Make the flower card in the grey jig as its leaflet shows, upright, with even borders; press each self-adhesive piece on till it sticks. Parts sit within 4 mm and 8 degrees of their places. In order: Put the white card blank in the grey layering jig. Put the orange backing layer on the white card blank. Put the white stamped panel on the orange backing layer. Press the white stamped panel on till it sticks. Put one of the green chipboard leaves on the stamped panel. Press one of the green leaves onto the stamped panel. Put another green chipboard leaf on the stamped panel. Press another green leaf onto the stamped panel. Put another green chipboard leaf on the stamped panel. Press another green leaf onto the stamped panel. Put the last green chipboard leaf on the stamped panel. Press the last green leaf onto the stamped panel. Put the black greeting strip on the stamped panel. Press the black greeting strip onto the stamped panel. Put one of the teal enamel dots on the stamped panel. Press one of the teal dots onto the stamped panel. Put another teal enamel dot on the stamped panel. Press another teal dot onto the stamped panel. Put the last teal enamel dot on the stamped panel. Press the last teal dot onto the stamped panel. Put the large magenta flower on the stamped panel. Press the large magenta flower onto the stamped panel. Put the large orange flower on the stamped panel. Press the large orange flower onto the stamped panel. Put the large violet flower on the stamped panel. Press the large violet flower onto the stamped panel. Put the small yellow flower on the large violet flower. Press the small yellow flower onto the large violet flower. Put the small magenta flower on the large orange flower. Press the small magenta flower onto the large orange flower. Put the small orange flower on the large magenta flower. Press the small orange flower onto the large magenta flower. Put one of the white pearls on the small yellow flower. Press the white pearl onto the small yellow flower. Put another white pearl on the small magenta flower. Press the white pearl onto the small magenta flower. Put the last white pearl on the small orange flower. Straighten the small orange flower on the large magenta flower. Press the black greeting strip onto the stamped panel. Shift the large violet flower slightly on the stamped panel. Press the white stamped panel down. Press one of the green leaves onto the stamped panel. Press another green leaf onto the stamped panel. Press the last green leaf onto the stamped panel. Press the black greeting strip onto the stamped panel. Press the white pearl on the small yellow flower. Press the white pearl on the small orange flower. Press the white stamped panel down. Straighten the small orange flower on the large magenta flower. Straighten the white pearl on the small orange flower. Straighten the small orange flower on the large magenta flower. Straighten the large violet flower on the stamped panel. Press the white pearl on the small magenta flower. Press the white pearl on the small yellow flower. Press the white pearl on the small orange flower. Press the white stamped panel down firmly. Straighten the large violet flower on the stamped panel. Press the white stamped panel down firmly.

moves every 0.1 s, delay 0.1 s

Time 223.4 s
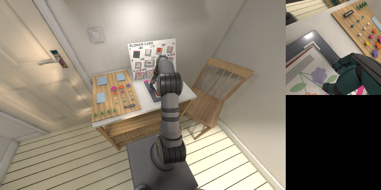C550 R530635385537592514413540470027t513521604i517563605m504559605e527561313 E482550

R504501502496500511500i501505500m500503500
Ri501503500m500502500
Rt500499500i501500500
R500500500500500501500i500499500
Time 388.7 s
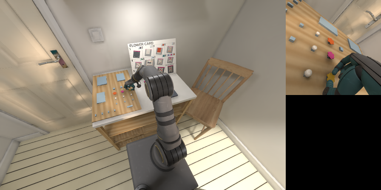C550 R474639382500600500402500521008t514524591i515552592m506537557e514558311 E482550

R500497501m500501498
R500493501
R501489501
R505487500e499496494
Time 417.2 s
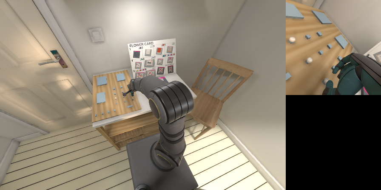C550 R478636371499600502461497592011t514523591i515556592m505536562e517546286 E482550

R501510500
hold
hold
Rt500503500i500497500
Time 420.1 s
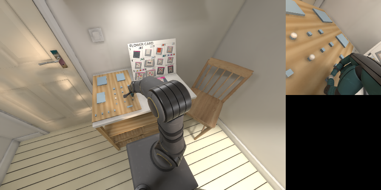C550 R478638371499600504461496592002t514527590i516546591m505537554e516547287 E482550

R502489501
R507491502
R514495504500499500500
R524498506500494500500
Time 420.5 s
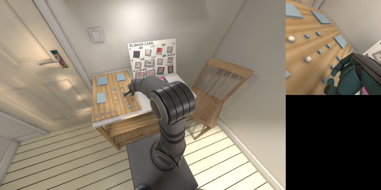C550 R479635371499600504461496592002t514527590i516546591m505537554e518546286 E482550

R532500508500488500500
R540499510500482500500
R545499512500478501500
R549498514501475501500
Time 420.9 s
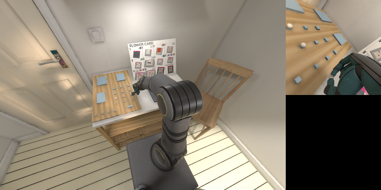C550 R490635373499600502450497586002t514527590i516546591m505537554e522546287 E482550

R551498515501474501500
R553498515501473501500
R554499515501473501500e506511530
R554500515501474501500
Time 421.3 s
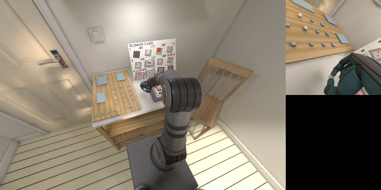C550 R503635377497600502430497572002t514527590i516546591m505537554e525547293 E482550

R554500514500474500500
R552500513500476500500
R548500512500479500500
R540501510500484500500
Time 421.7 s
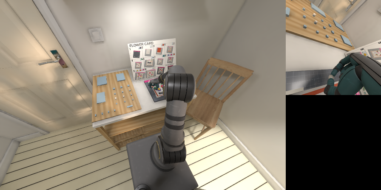C550 R522634382496600502412496547002t514527590i516546591m505537554e528552304 E482550

R530503507500490500500
R520504504
R511503502
hold
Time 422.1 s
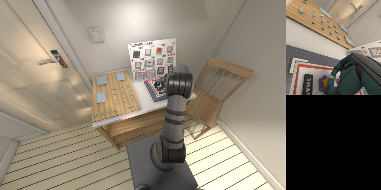C550 R533636381496600502407495537002t514527590i516546591m505537554e533557308 E482550

hold
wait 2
R501503501
R501505501
R501506501
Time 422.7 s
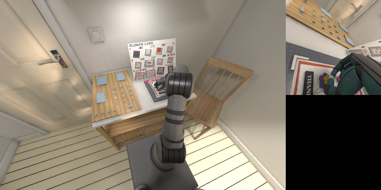C550 R534636382496600502407496536002t514527590i516546591m505537554e534558309 E482550

R501506500t501503499i500498499
Rt500501500i500499500
Rt500499500i500501500
Rt500498500i500501500
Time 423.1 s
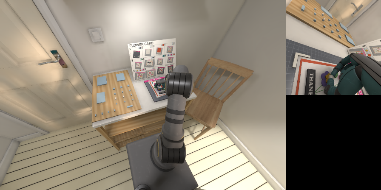C550 R534638382496600502407496536002t515527590i516547591m505537554e534558310 E482550

Rt500498500i500502500
Rt500497500i500503500
Rt499494500i499508500m500500501
Rt500493501i499510500m500499504
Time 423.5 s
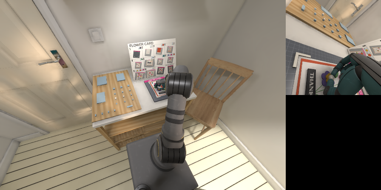C550 R534638382496600502407496536005t514525590i516548591m505537554e534558310 E482550

Ri499507500m500500505
Ri499502500m500500505
R500499500t500502500m500500504
R500494500t500504500m500500503
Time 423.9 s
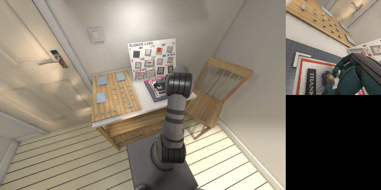C550 R534639382496600502407496536015t514519591i515557591m505537559e534558310 E482550

R500488500
R500489500
Rm500500501
R500497501
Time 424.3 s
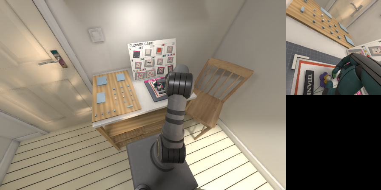C550 R534636381496600502407496536012t514522591i514556591m505537562e534558309 E482550

hold
hold
hold
R507500497497500493500
R513502495495500488500
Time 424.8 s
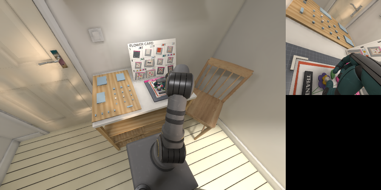C550 R534635382496600502407496536011t514523591i514556591m505537562e534557309 E482550

R513505495495500488500
R508507497497500492500
R504507499
hold
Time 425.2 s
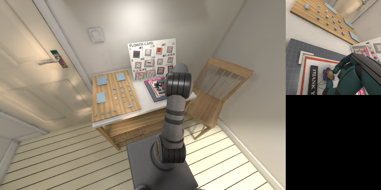C550 R538637380506600497407507536011t514523591i514556591m505537562e533557309 E482550

Ri500500501
Ri500501502
hold
hold
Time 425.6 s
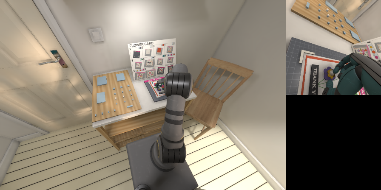C550 R536636383508600497407508536011t514523591i515556590m505537562e531557311 E482550

R493490498i499501503
R483478495500502500500
R463475491501508500500
R446481487501515501500i500500499
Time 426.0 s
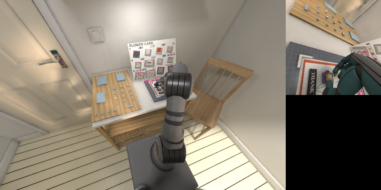C550 R535633379508600497408508538011t514523591i514557593m505537562e532556307 E482550

R434490485501521502500i500499499
R429495484502524502500
R428498483502526502500
R428499483502526503500
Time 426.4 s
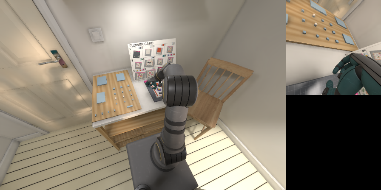C550 R513629378506600497418507557011t514523591i514556592m505537562e526549298 E482550

R428500482502526503500
R428500483502526503500
R429499483503526502500
R429499484503526503500
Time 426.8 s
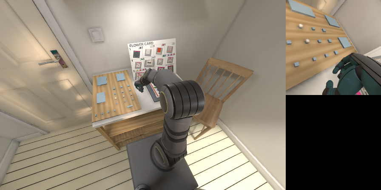C550 R491629372504600497437505578011t514523591i514556592m505537562e524546288 E482550

R429505484503522503500
R431512485503518504500e468505500
R448513489502512503500e470505501
R469509493e480504499
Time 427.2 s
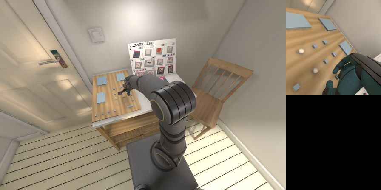C550 R469632367501600499457501590011t514523591i514556592m505537562e518546286 E482550

hold
hold
hold
hold
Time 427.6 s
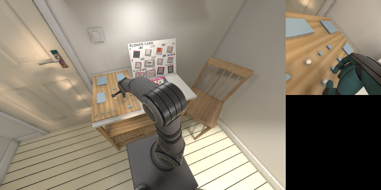C550 R464633366500600500461500592011t514523591i514556592m505537562e513547286 E482550

R502508501502501501500
R502515501504500502500
R502518501
R501516500503500501500
R501510501
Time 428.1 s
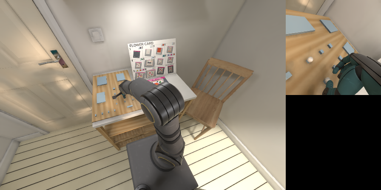C550 R464637366499600503461497592011t514523591i514556592m505537562e511548286 E482550

hold
R501502501
Rt500502500i500497500
Rt501505500i501494500
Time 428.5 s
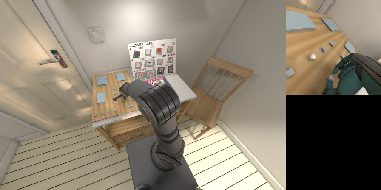C550 R464639366498600504461495592011t514523591i514556592m505537562e510548286 E482550

hold
Rt500503500i501494500
Rt500497500i501494500
Ri501494500
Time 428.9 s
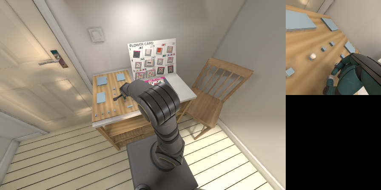C550 R464639366498600504461495592005t515526591i515550592m505537562e510548286 E482550

Ri501494499
Rt500501499i500499499
Rt500504498i500497497m500500498
Rt500506498i500497497m500500497
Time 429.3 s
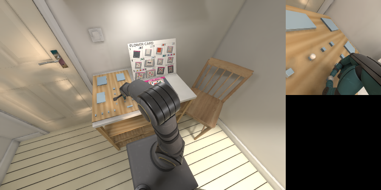C550 R464639366498600504461495592005t515523591i516545592m505537562e510548286 E482550

Rt500504499
Rm500500497
Rm500500497
hold
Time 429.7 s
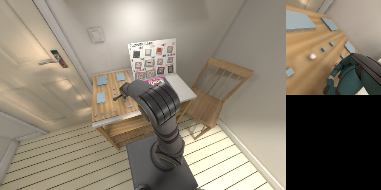C550 R464639366498600504461495592002t515526590i516545591m505537559e510548286 E482550

Ri501496499m500500497
hold
hold
R500498500
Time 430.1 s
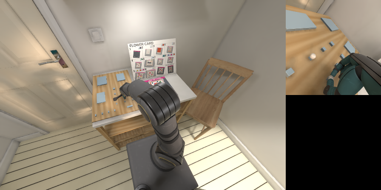C550 R464639366498600504461495592002t515526590i516545592m505537556e510548286 E482550

R500496500
hold
hold
hold
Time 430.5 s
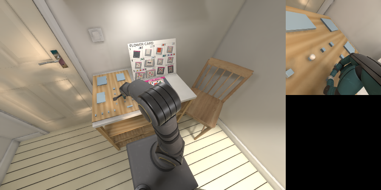C550 R464639366498600504461495592002t515526590i516545592m505537555e510548286 E482550

hold
R501496501
R501492500
R501489500
R501488500
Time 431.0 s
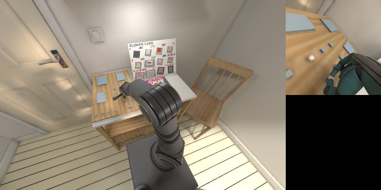C550 R464638366498600504461495592002t515526590i516545592m505537555e511548286 E482550

R503489502
R508491503
R518494507499497500500
R529497510499494500500
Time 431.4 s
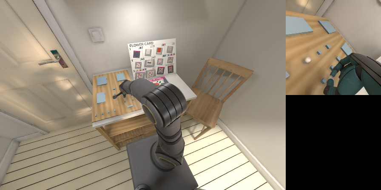C550 R465635366498600504461495592002t515526590i516545592m505537555e513547285 E482550

R539499514499490500500
R546500516500486500500
R551499518500484500500
R555499520501482500500
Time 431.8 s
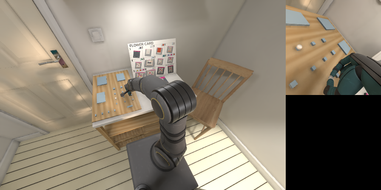C550 R475634370498600503453497588002t515526590i516545592m505537555e519546287 E482550

R557498522501481501500
R558498522501480501500
R559498522501480501500
R559499522501481501500
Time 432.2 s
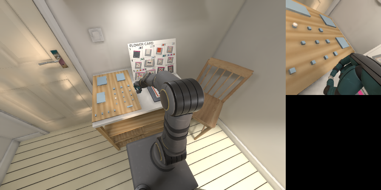C550 R492634376498600502437497578002t515526590i516545592m505537555e525547291 E482550

R560500522501481500500
R560500521500481500500
R560500521500481500500
R560500521500481500500
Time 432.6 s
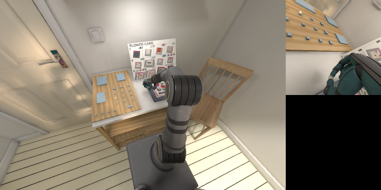C550 R511633383497600503422496562002t515526590i516545592m505537555e529550299 E482550

R560500520500481500500
R559500520500481500500
R553501517500485500500
R542501514500490500500
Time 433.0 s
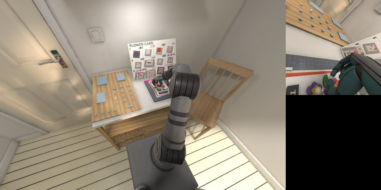C550 R531634387496600502411496545002t515526590i516545592m505537555e538557308 E482550

R529503509
R517507506
R509507503
hold
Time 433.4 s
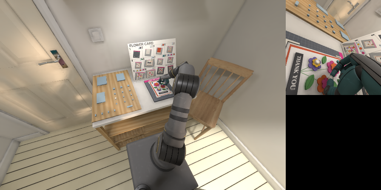C550 R542635390496600501407495537002t515526590i516545592m505537555e543563314 E482550

R501502501
hold
hold
R499502501
R499504501
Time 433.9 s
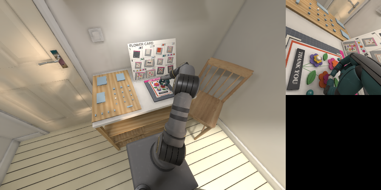C550 R543636391496600501407496537002t515526590i516545592m505537555e544564315 E482550

R499506501
R499506500i500497498m500500499
Rt500501500i500499500
Rt500499500i500501500m500500501
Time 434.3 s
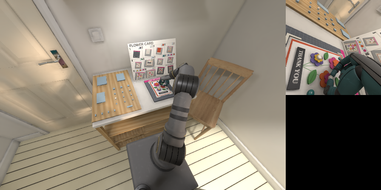C550 R543638391496600502407496537002t515526590i516545592m505537555e544565315 E482550

Rt500498500i500502500m500500501
Rt500498500i500502500
Rt500497500i500503500
Rt499494500i499508500m500500501
